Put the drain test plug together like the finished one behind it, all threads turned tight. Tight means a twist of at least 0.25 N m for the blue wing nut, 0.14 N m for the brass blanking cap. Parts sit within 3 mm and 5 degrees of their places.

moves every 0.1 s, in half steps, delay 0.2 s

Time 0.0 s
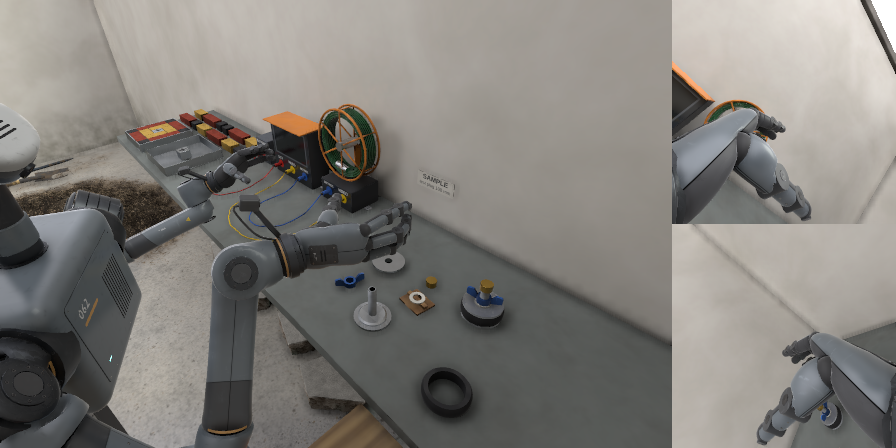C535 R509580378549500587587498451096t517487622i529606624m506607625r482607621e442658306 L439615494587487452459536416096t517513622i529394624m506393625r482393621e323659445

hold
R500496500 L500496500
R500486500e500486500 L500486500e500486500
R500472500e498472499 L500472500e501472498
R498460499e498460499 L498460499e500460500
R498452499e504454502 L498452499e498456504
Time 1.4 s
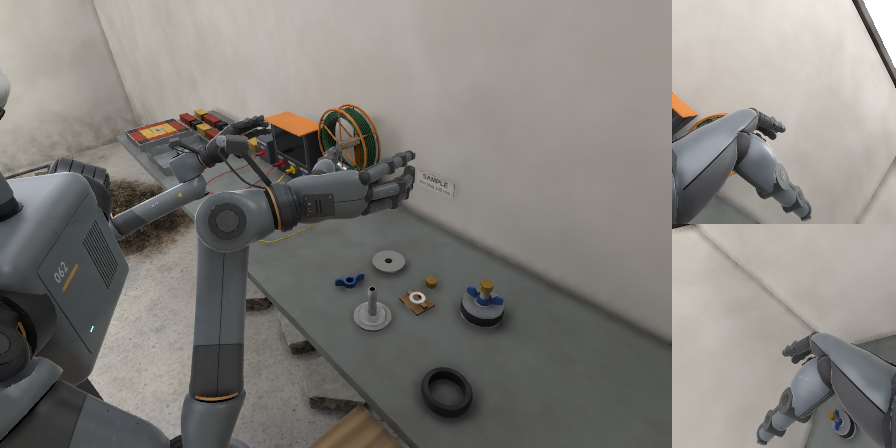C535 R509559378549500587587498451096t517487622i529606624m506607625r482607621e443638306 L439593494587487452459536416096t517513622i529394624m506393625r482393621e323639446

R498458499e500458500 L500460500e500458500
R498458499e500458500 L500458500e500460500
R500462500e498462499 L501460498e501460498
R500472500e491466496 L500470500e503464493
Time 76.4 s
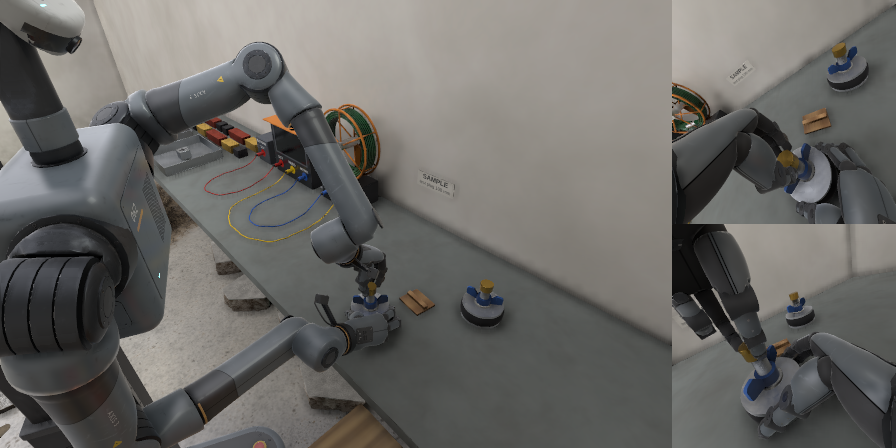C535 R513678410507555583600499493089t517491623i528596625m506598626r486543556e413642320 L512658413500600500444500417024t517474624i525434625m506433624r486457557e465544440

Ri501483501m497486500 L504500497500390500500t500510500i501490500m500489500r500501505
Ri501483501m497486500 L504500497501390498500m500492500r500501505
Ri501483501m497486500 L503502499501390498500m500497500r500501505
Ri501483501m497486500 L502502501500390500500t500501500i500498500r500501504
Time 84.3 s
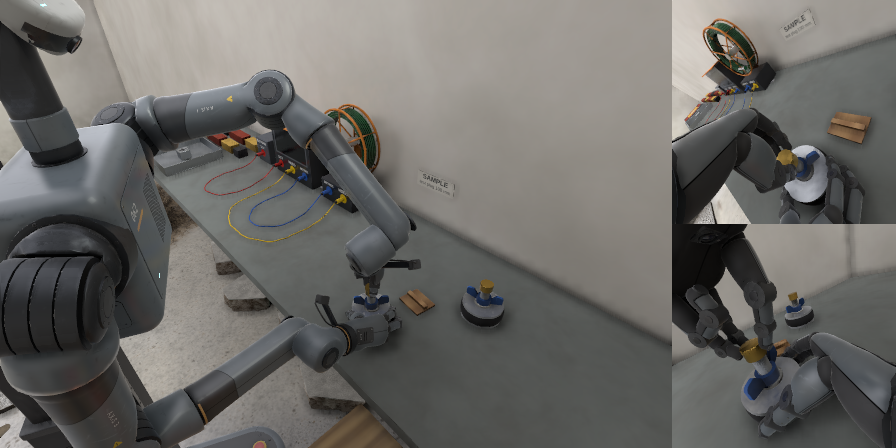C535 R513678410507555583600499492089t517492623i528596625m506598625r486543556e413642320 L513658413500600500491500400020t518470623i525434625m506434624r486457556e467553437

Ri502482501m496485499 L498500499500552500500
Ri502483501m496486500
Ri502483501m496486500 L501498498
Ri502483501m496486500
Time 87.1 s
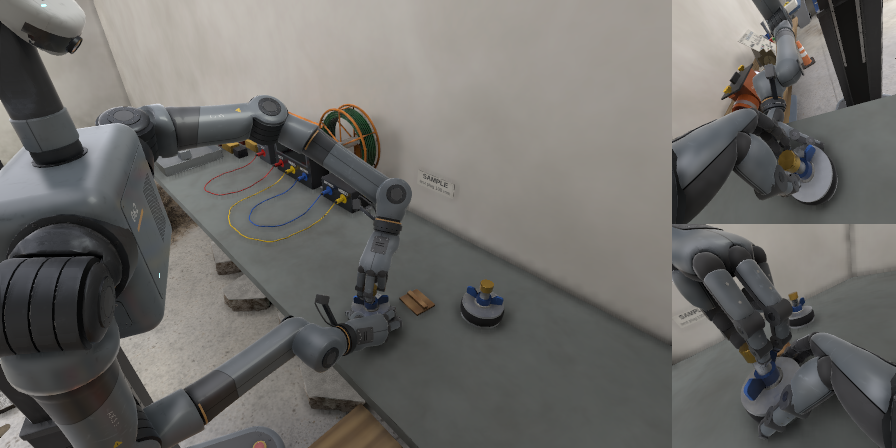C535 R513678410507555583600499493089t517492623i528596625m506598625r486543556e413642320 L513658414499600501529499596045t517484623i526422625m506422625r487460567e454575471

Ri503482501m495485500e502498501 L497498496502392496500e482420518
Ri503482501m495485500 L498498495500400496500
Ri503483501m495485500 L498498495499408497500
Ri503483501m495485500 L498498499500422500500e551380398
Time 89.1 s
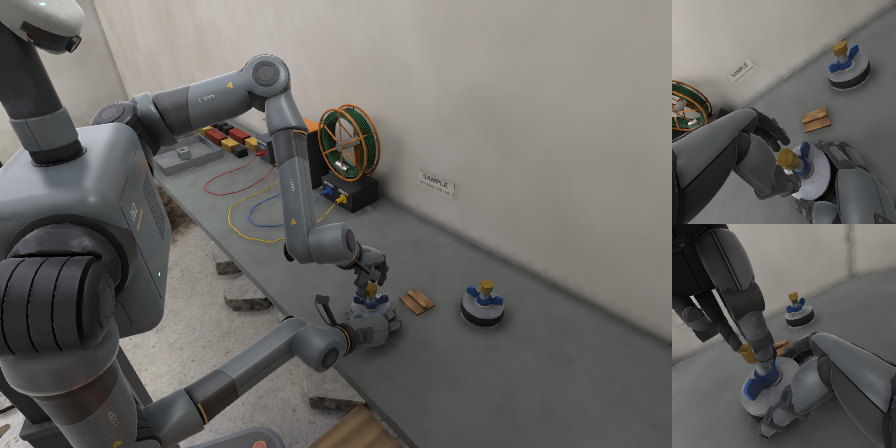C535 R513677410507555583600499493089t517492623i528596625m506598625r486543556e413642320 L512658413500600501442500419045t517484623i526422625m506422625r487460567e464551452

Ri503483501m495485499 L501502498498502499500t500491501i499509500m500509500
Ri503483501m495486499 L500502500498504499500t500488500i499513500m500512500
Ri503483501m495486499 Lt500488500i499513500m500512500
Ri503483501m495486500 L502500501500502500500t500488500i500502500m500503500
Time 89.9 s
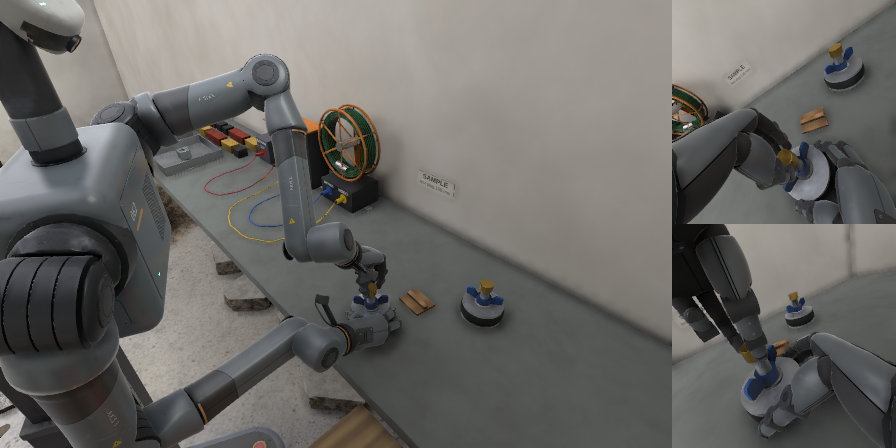C535 R513678410507555583600499493089t517492623i528596625m506598625r486543556e413642320 L512658413500600500437500422023t517472624i525432625m506432625r487460566e463551452

Ri503483501m495486500 L500500500499586502500t503474490i499517495m500516494r500500497
Ri503483501m495485500 L498500499497606501500r500500497e451506587
Ri503483501m495485500 L498500499497616501500m500515495r500500497e439522599
Ri503483501m495486500 L498500499498618499500r500500497
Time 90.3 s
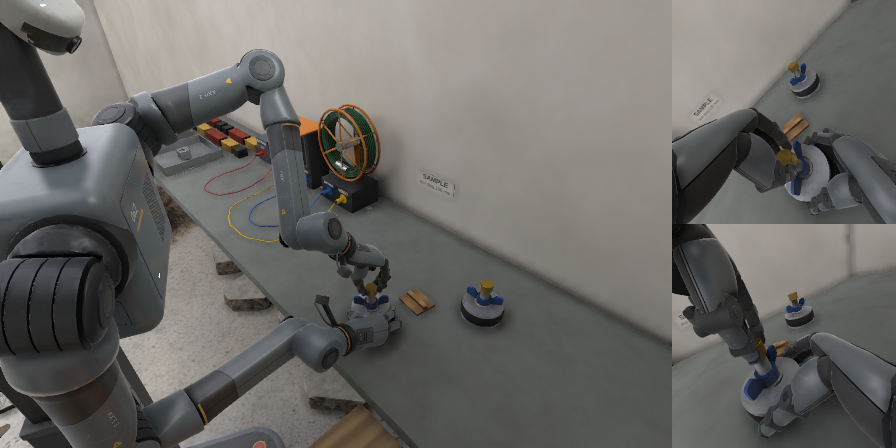C535 R513677410507555583600499492089t517492623i528596625m506598625r486543556e413642320 L513659413500600500407500464020t517470623i525434625m506434624r487460563e459550461

Ri503483501m495486500 L500500500498618499500
Ri503483501m495485499 L501500498497618501500r500499497
Ri503483501m495485499 L504500497497616501500
Ri503483501m495485499 L503500499497616501500e519516485
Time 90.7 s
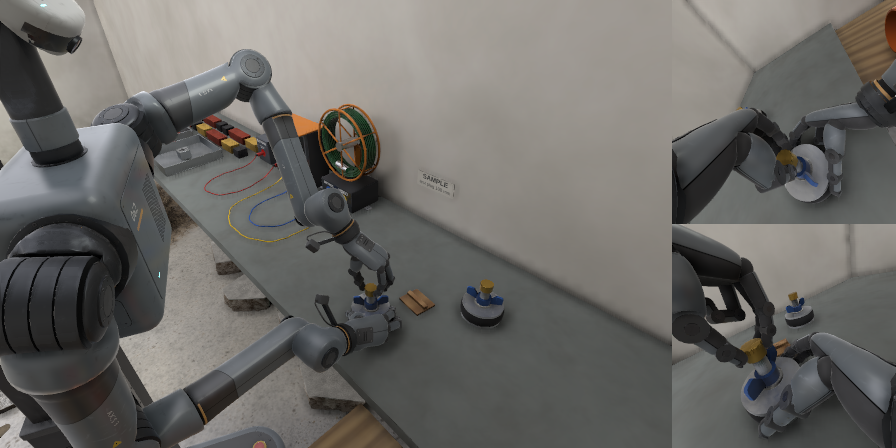C535 R513677410507555583600499492089t516492623i528596625m506598625r486543556e413642320 L512659413500600501413500549020t517471623i525435625m506434624r487460559e449552477

Ri503483502m495486500 L503500499497618501500t503472489m500513494r500499499
Ri503483502m495486500 L503500499499616502500
Ri503483501m495486500 L504500495499616502500
Ri503483501m495486500 L506500496499616502500e550552429
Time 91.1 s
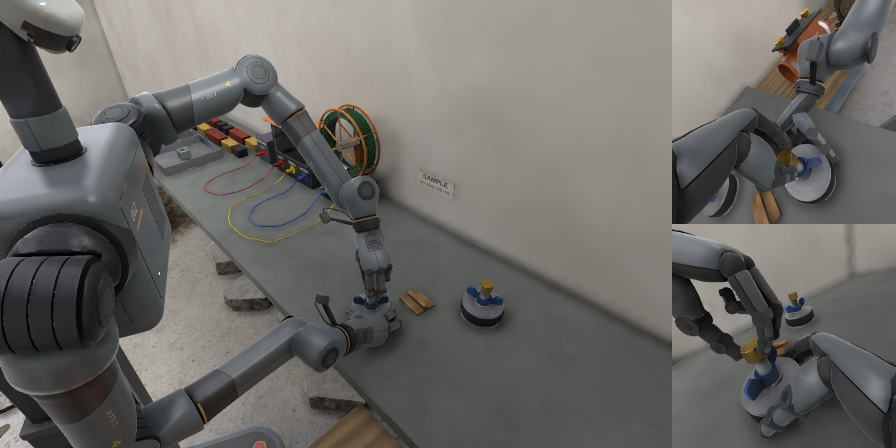C535 R513678410507555583600499492089t517492623i528596625m506598625r486543556e413642320 L512659414501600501482500598020t517472623i525436625m506435624r487458557e452555474

Ri503483501m495485500 L507498495499618502500e548562419
Ri503483501m495485500 L505498494499618502500e542558409
Ri503483501m495485500 L505498494499616502500e536550402
Ri503483501m495485499 L504498491501616503500e526536399
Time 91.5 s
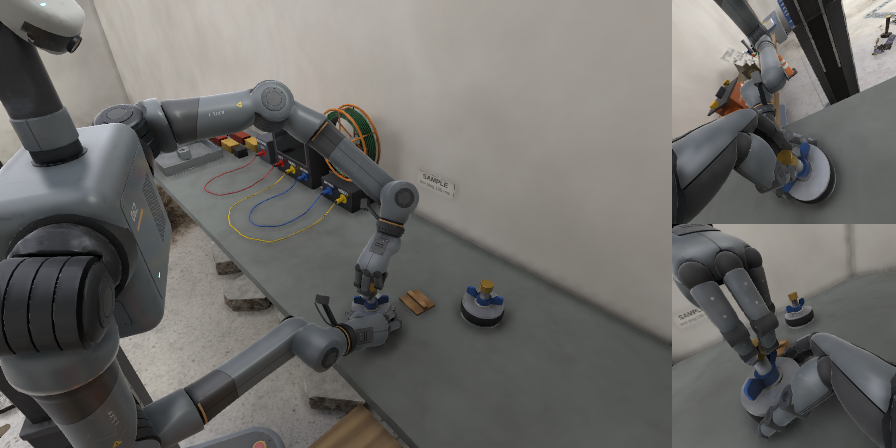C535 R513678410507555583600499492089t517492623i528596625m506598625r486543556e413642320 L513659414501600500565499576020t517471623i525435625m506435624r487458557e462565460

Ri503483501m495485499 L504498491502616501500e518524411
Ri503483502m495486500 L504498491500616500500e510508434
Ri503483502m495486500 L503498490500616500500e509484449
Ri503483502m495486500 L502498492500618500500e508464466
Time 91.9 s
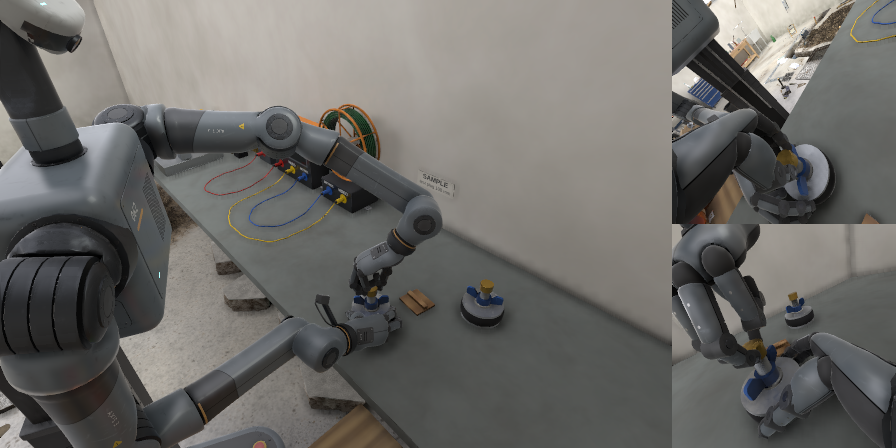C535 R513678410507555583600499492089t517492623i528596625m506598625r486543556e413642320 L513659414500600500600500500020t517471623i525435625m506435624r487458557e467573441

Ri503483501m495486500 L502498492499618502500e505454480
Ri503482501m495485500 L500498491499618502500e502450496
Ri503483501m495485500 L499498493500618500500e498442508
Ri503483501m495486500 L501498494498618499500
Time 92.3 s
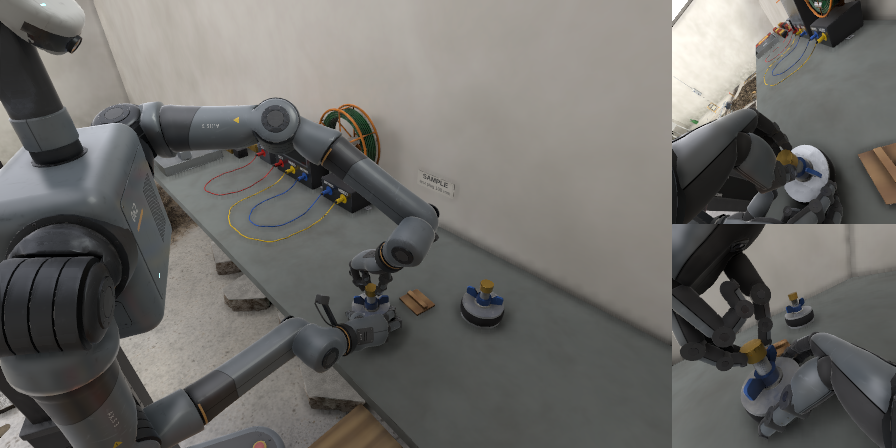C535 R513678410507555583600499492089t517492623i528596625m506598625r486543556e413642320 L513659414499600500564501423019t517471623i525435625m506435624r487458557e469567434

Ri503483501m495486500 L500498496497616501500
Ri503483501m495486499 L498498495499612502500
Ri503483501m495485499 L497498496500594500500
Ri503483501m495485499 L499498497500574500500
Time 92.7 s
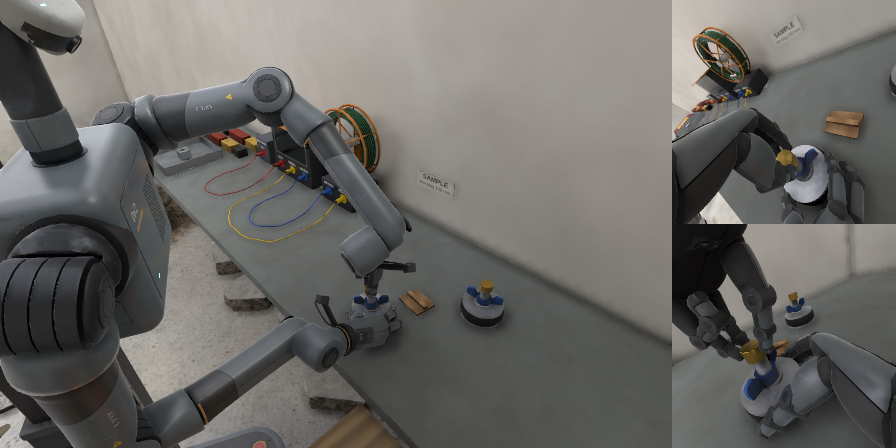C535 R513678410507555583600499492089t517492623i528596625m506598625r486543556e413642320 L513659413500600500482500402019t517471623i525435625m506434624r487458557e467553437

Ri503483502m495486500 L499498497500556500500
Ri503483502m495486500 L499500497500540500500t499473490m500512495r500499500
Ri503483501m495486500 L501500498500520500500
Ri503482501m495486500
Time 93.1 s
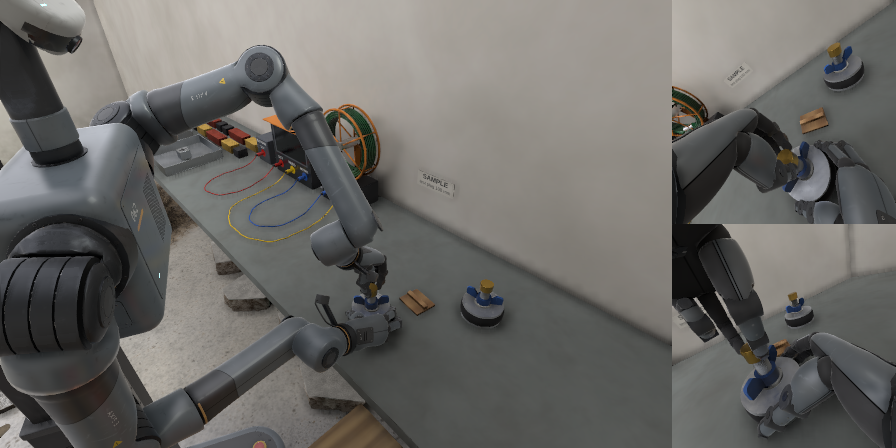C535 R513678410507555583600499492089t517492623i528596625m506598625r486543556e412642320 L513659413500600501435501424019t520470623i525434625m506435624r487458557e465544440

Ri503482501m495485500
Rt501528503i503482501m495485499
Rt500520503i502488501m497490500 Lt498481494i499512497m500509497
R496502503t500505501i501497500m499497500 L501498498t499494498i500504499m500503499
R496500500t500499500i500501500m500501500 L501492498t500501500i500499500m500499500
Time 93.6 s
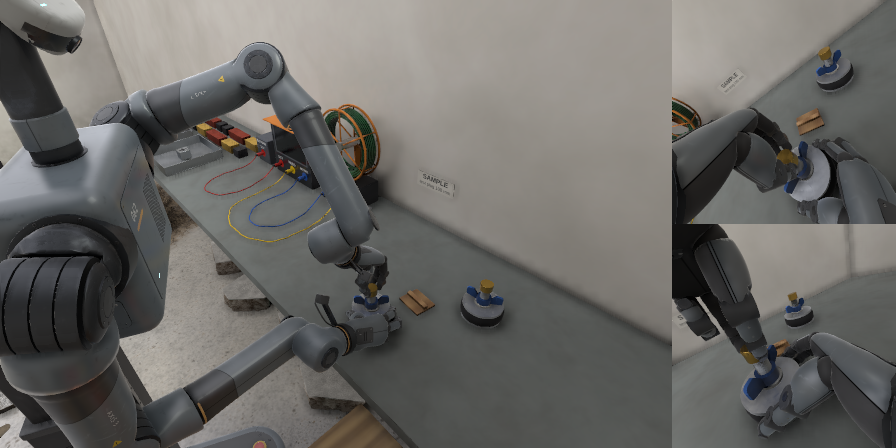C535 R513678410507555583600499492089t517492623i528596625m506598625r486543556e412642320 L513659413500600501431501428019t520470623i525434625m506435624r486457557e464543441

R495498493i500501500m500501500 L501474498t500501500i500499500m500499500
R495496482t500498500i500501501m500501501 L496452500500496500500t500501500i500498500m500498500
R497492465t500498499i500501500m500502500 L479430503500484500500t500502500i500496500m500498500
R496486449t500498499i500505500m500505500r500499502 L462418504500470500500t498508500i501492499m500492500r500502504
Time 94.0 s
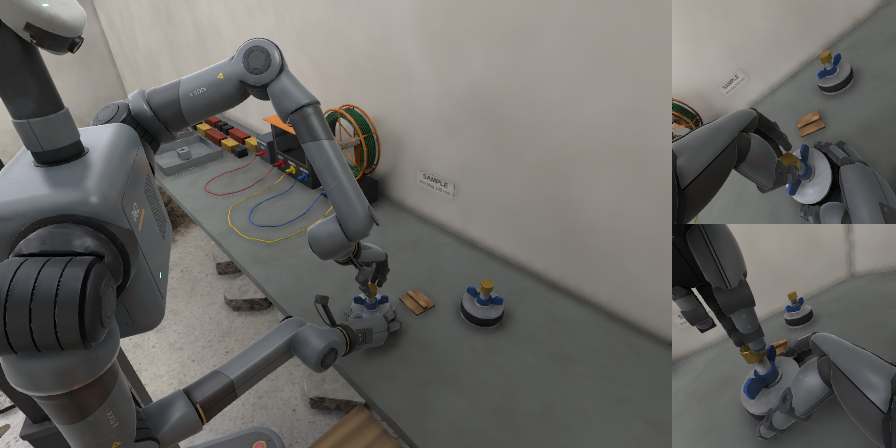C535 R512677409507555583600500492093t517491623i528599624m506600625r486543556e412642319 L513655412500600501431501428022t520472623i525433625m506433624r486457557e464542442

R494474435t500498500i501506499m500505500r500499505 L448420506500456500500t498514500i501488499m500487500r500503506
R495462427i500505499m500504500r500499505 L441434507499450502500t498517500i501485500m500483500r500502507
R497452428r500499505e501478416 L451450505499458502500t498517500i501485500m500484500r500501506
R496450434m500501499r500499505 L465468503502470501500m500490500
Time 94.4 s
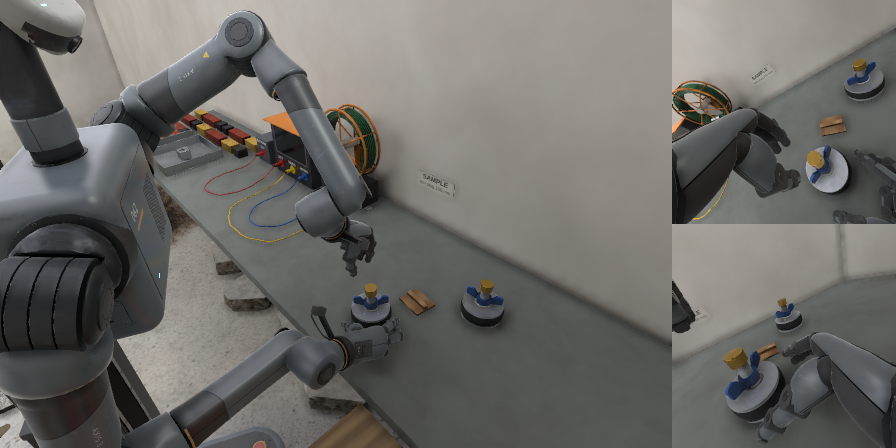C535 R511673397506555583600500492096t517488622i529605624m506605625r487542559e411641309 L504639414501600500451500413043t518482623i526423624m506423625r487460561e459531445

R496460449r500499505 L484484501502484501500
R499474466
R501486485 L499500502
hold
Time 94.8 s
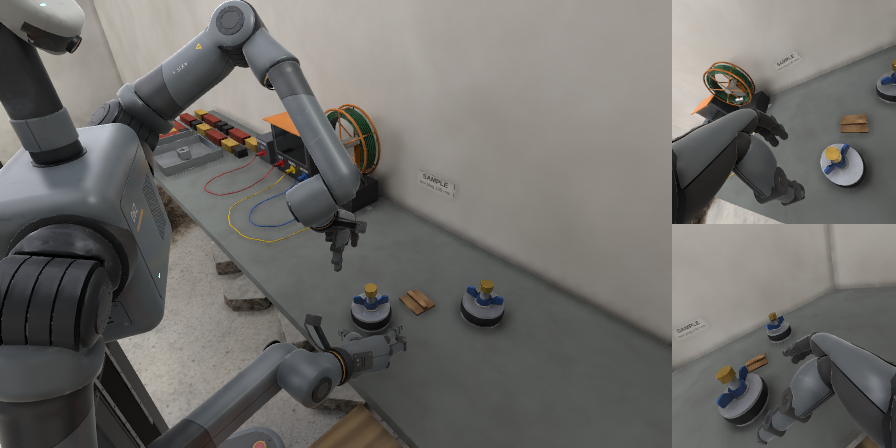C535 R510664384506555583600500492096t517487622i529606623m506607625r487540566e410636293 L498633414500600500468500405069t517496623i527410625m506410625r487460566e456526446

R500500500
hold
hold
hold
hold
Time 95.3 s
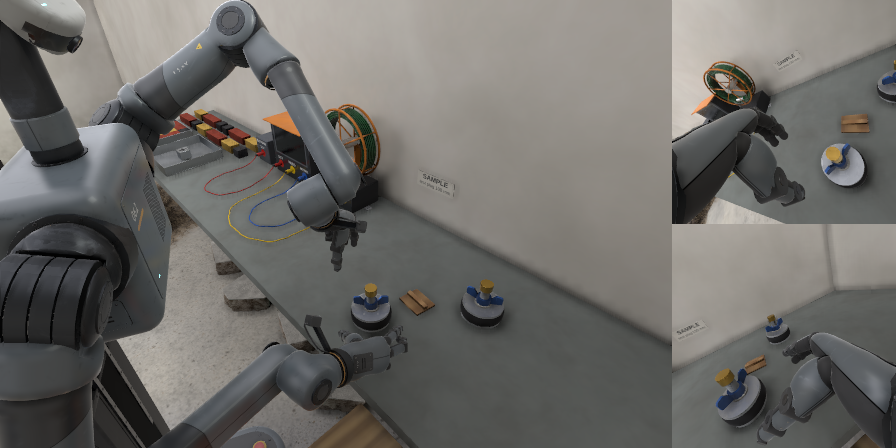C535 R510663382506555583600500492096t517487622i529606623m506607625r487540566e410635291 L498633414500600500468500405069t517496623i527410625m506410625r487460566e456526446

L497500501
hold
hold
hold
hold
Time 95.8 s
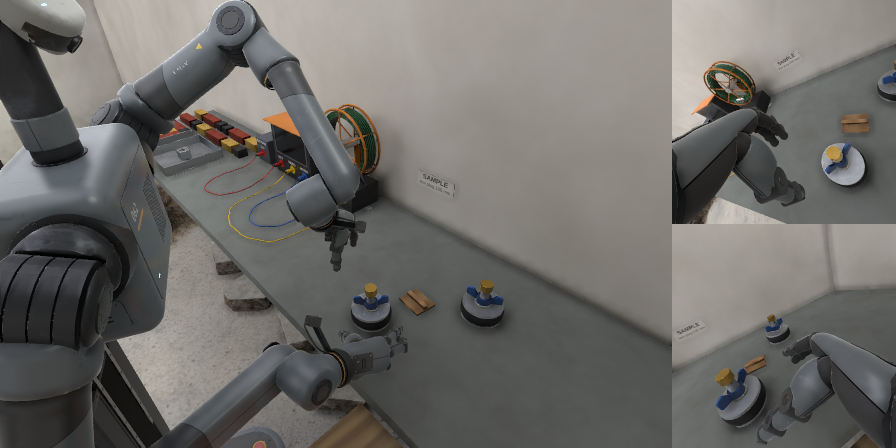C535 R510663382506555583600500492096t517487622i529606623m506607625r487540566e410635291 L498633414500600500468500405069t517496623i527410625m506410625r487460566e456526446

hold
hold
hold
hold
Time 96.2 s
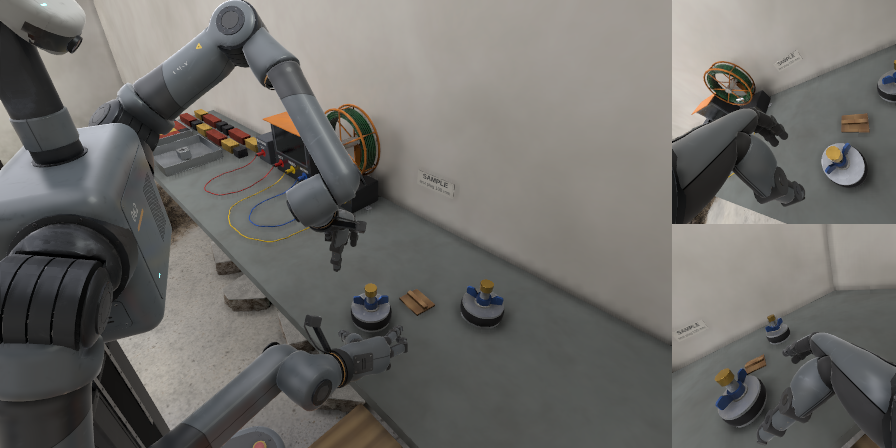C535 R510663382506555583600500492096t517487622i529606623m506607625r487540566e410635291 L498633414500600500468500405069t517496623i527410625m506410625r487460566e456526446

hold
hold
